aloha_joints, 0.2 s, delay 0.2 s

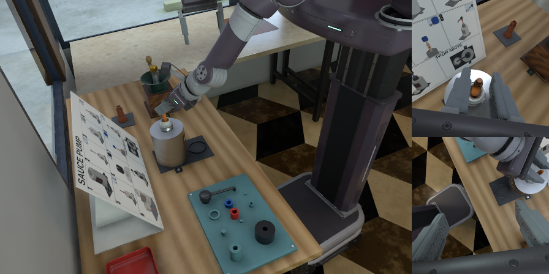R joints 8 15 25 109 40 35 70, 419 -159 377, 9 36 -93, 93 -37 -5, 94. L joints -26 62 42 42 121 25 37, 586 -151 203, 46 -62 -63, -80 -59 -1, 28. Torso joints 937. Base. Camera 809 615 743, -32 -69 -65, -87 48 -8
[-0.445, 1.080, 0.734, 0.736, 2.114, 0.433, 0.653, 0.30, 0.145, 0.267, 0.434, 1.904, 0.694, 0.611, 1.218, 1.00, 0.937, 0.000, 0.000, 0.000]

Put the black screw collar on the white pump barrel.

[-0.442, 1.065, 0.740, 0.750, 2.110, 0.436, 0.657, 0.41, 0.145, 0.268, 0.434, 1.903, 0.694, 0.611, 1.219, 1.00, 0.937, 0.000, 0.000, 0.000]
